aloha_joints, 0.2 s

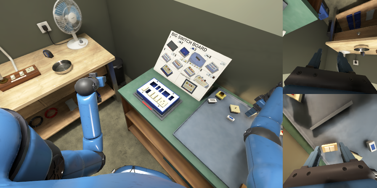R joints 33 48 53 0 -101 -68, 593 -553 37, 0 0 -100, -57 82 0, 62. L joints 17 6 133 0 -87 0, 542 358 167, 75 23 -62, -30 95 0, 50. Torso joints 585. Base. Camera 102 15 702, 58 13 -80, 21 -98 0
[0.298, 0.099, 2.325, -0.004, -1.526, 0.005, 0.54, 0.582, 0.841, 0.927, 0.002, -1.767, -1.184, 0.66, 0.585, 0.000, 0.000, 0.000]

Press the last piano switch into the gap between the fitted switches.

[0.298, 0.099, 2.325, -0.004, -1.526, 0.005, 0.54, 0.582, 0.842, 0.924, 0.002, -1.764, -1.184, 0.23, 0.585, 0.000, 0.000, 0.000]
